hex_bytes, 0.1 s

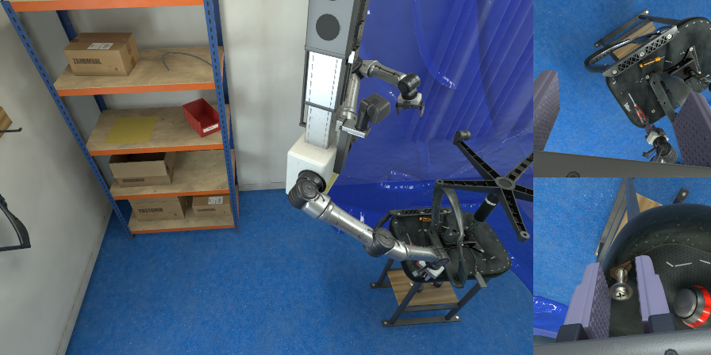R 757 1483 779, 0 100 0, -61 0 79, 24. L 701 945 1372, 33 94 6, 78 -24 -58, 94. Base. Camera 1585, -1 72 70, 100 1 0

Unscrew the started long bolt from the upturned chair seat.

7FF7FB8008027FE66DDC1800800800800800800000800800800
